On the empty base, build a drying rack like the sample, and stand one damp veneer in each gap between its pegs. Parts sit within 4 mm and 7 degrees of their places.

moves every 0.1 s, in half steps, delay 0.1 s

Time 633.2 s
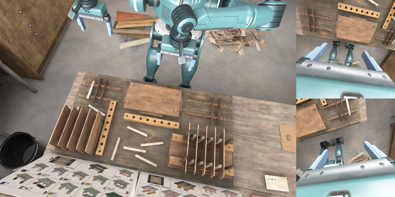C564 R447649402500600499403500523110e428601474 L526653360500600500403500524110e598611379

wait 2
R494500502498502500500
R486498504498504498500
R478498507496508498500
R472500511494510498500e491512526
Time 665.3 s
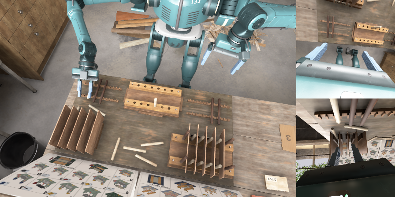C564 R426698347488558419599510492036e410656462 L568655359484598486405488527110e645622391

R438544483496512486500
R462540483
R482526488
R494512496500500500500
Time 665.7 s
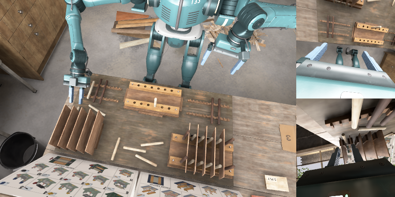C564 R415706343488558419599500485036e410659461 L568655359484598486405488527110e645622391

R498504500
hold
hold
hold
R500514488500502500490
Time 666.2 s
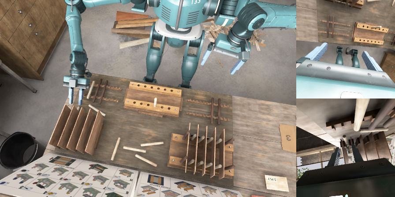C564 R414708343488557419599500485036e410659460 L568655359484598486405488527110e645622391

R501528476500504502500e507510468
R499532474e507506470
R498528482e507510476
R498520490
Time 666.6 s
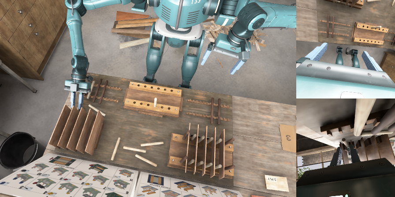C564 R414712339486557419599501483026e411661455 L568655359484598486405488527110e645622391

R500514494500500500474
R498508498500500500500
R500504498
hold
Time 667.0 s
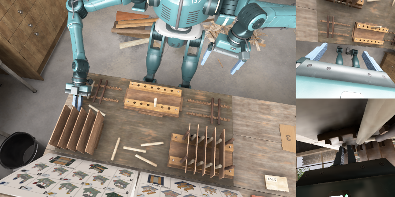C564 R414715337486557419599500483011e412662453 L568655359484598486405488527110e645622391

hold
R502490516
R505478532
R507464542
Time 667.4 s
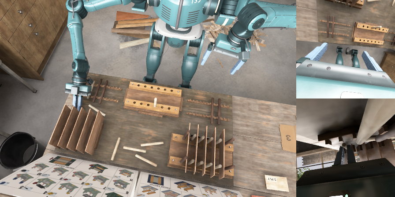C564 R414715338486557419599500483011e412662454 L568655359484598486405488527110e645622391

R509460546
R507460548
R507462548
R509462548
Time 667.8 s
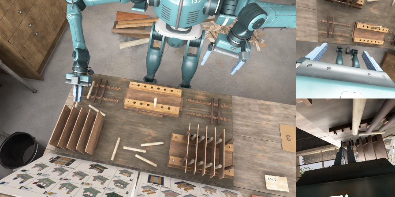C564 R415707348486557419599500483011e410658465 L568655359484598486405488527110e645622391

R511460546500500498500
R523458543504502494500
R539456535508508490500
R558458517517518478500
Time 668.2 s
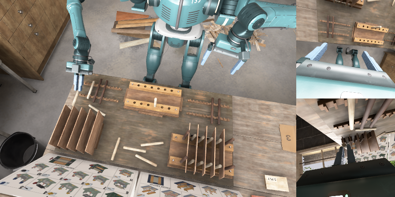C564 R418698358486558420598499483011e409655475 L568655359484598486405488527110e645622391

R572464502527528467500
R580470492533532461500e500490416
R580474490535534459500e506484406
R576476488535536459500e514482404 Le500500502
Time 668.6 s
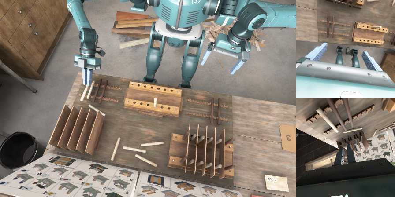C564 R432690360488574434592483464011e409653466 L568655359484598486405488527110e645622391

R576478486535536459500e520482406
R578480484535534459500
R580480482535534459500
R580480482535536457500
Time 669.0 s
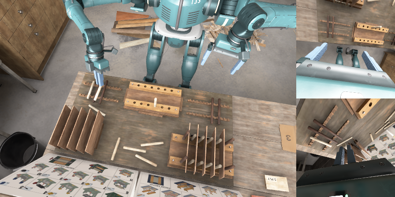C564 R449685358499591458571471436011e413649446 L568655359484598486405488527110e645622391

R580480480533536457500
R580482480533536459500
R582484480533534459500
R583484476533534459500
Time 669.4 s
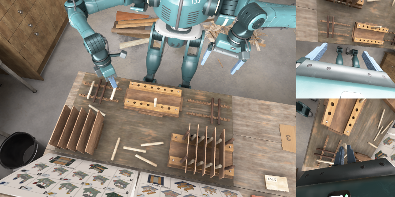C564 R466681354520596480542473413011e421648430 L568655359484598486405488527110e645622391

R583484474533536459500
R587488472533536459500
R589494470531532463500
R585510468523522473500
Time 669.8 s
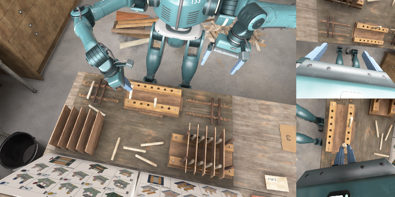C564 R485678349545589495512489401011e430649419 L568655359484598486405488527110e645622391

R577526470512512484500
R550536481504506492500
R520536492
R504524498
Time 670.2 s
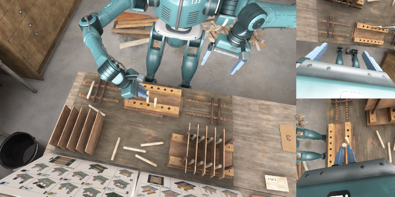C564 R500682344557582500500500400011e438654411 L568655359484598486405488527110e645622391

R500510498
hold
R500502500
hold
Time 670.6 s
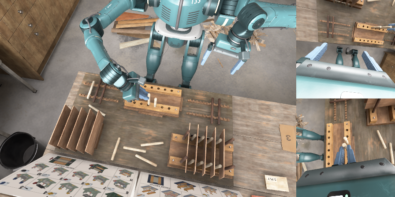C564 R501686343558582499499500400011e439655411 L568655359484598486405488527110e645622391

hold
hold
R496508504
R494518506
R496522504
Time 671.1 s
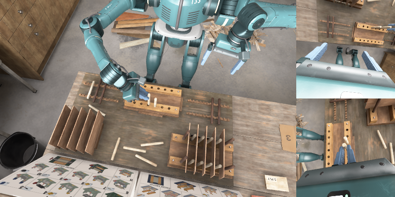C564 R501686343558582499499500400011e438656411 L568655359484598486405488527110e645622391

R498518500
R500518500500500502500
R500522500
R500522500
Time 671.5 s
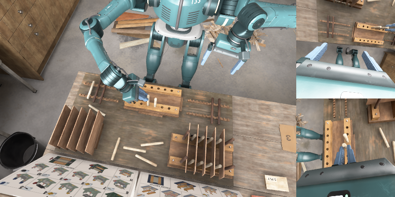C564 R500691344557582499500500400011e437658412 L568655359484598486405488527110e645622391

R500520500
hold
R500504500
hold
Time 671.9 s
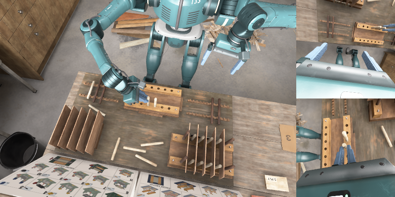C564 R500694344557582499500500400011e438659412 L568655359484598486405488527110e645622391

hold
R500502500500500500510
hold
hold
hold
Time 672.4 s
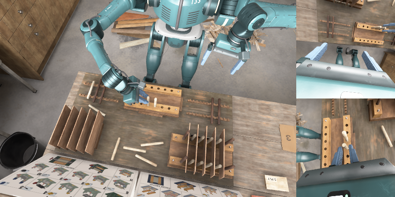C564 R500695344557582499500500400021e437659412 L568655359484598486405488527110e645622391

R496488500
R490468500
R482452496
R476446489498498502500
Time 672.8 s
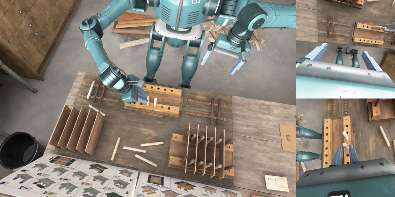C564 R499690344557582499500500400021e437658412 L568655359484598486405488527110e645622391

R469460475492490510500
R461486457483478524500
R457508447475468535515
R459516449471464539500
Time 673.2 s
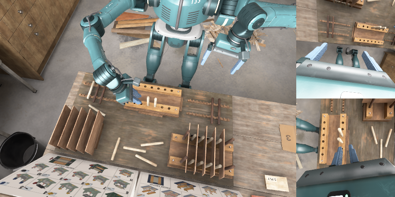C564 R492684337547588498511492401021e441652409 L568655359484598486405488527110e645622391

R461518451469462541500
R463518451467462543500
R465520449467462543500
R463520449469462541500
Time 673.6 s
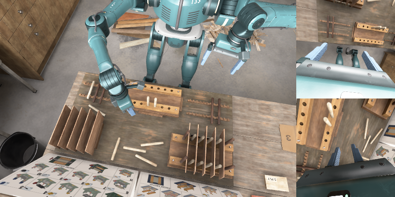C564 R484688326521597486542478412036e448647405 L568655359484598486405488527110e645622391

R463520449469462541500
R465520451469464541500
R469522451469464541500
R469524451469462541500
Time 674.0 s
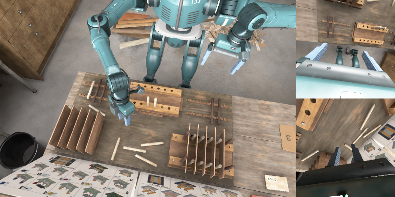C564 R476692315498594466571477434036e450647404 L568655359484598486405488527110e645622391

R469526453469462541500
R471528455467462541500e486508506
R475532457469464537500
R477540459475468533500
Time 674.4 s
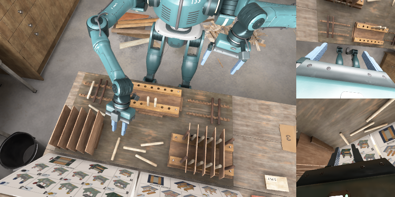C564 R470698305484580442592490461036e448649405 L568655359484598486405488527110e645622391

R481548466481478524500
R488544480490490512500
R494532492
R498514496
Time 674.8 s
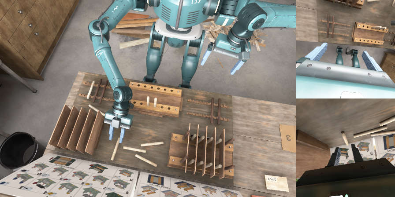C564 R467707299482571432597500474036e448654405 L568655359484598486405488527110e645622391

R500506500500500500500
hold
hold
hold
R502512498500498500490
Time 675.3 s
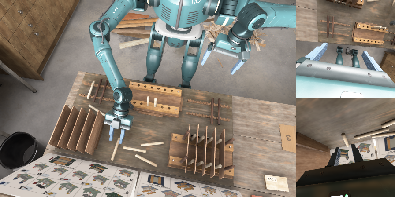C564 R467708299482571432597500474036e448655405 L568655359484598486405488527110e645622391

R504526496
R504532498
R502528500
R500522500
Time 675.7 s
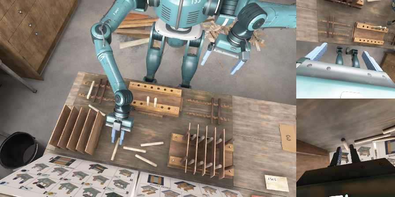C564 R467713298482571431597500475026e449658404 L568655359484598486405488527110e645622391

R500514500500500500474
R500508500
hold
hold
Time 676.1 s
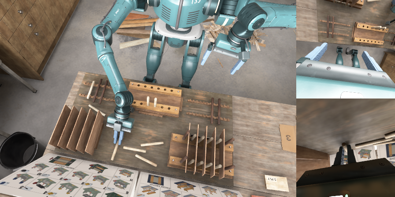C564 R467716298482571431597500475011e450660404 L568655359484598486405488527110e645622391

R500482502502500498500
R502462504504504494500
R506448514512514484500
R513450528521522472500
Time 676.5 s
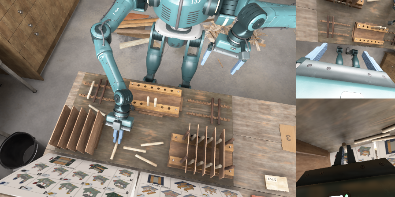C564 R468711299483573434596498473011e449658404 L568655359484598486405488527110e645622391

R517456536529528463500
R519464540531532459500
R523470541533534457500
R525472543533534457500
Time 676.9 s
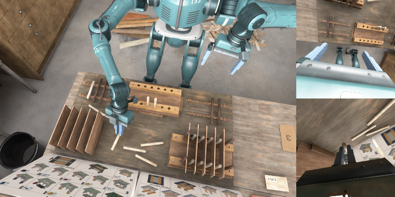C564 R471702307493588453585481451011e449652404 L568655359484598486405488527110e645622391

R525472545533532459500
R525472545531532459500
R527474545531532459500
R527474545533534457500
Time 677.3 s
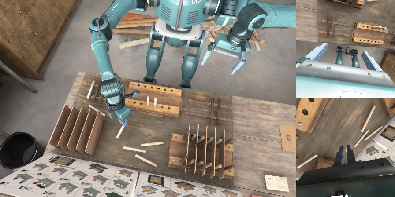C564 R477696317514596475562472427011e450650403 L568655359484598486405488527110e645622391

R527474545533532457500
R527474545533532457500
R527476545533534459500
R529476545531534459500
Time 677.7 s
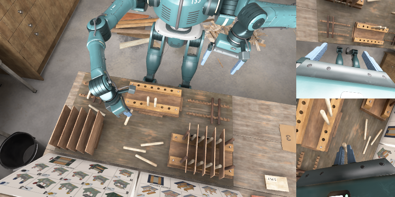C564 R482690326540591492534477409011e449651404 L568655359484598486405488527110e645622391

R529474547531532457500
R529476549531530459500
R533480555527526465500
R535486559519520474500
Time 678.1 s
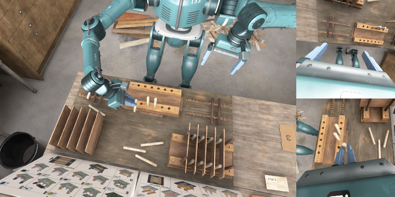C564 R488685337564577499506494400011e441656409 L568655359484598486405488527110e645622391

R523504545510510486500
R511520524
R504520508
R502510502500500500500
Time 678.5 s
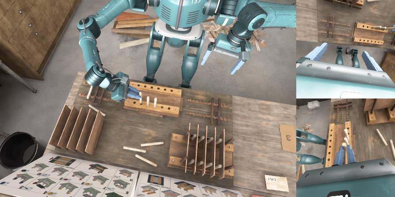C564 R493687345571571500500500400011e433661417 L568655359484598486405488527110e645622391

hold
hold
hold
R500504500498500502500
R500510500
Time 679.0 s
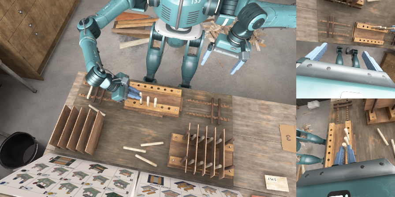C564 R493687345571571499499500400011e433661417 L568655359484598486405488527110e645622391

R500514500
R500516500
R500518500
R500522500
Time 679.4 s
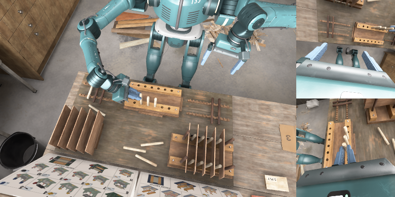C564 R493690345570571499499499400011e433662417 L568655359484598486405488527110e645622391

R500522500
R500520500
hold
R500504500
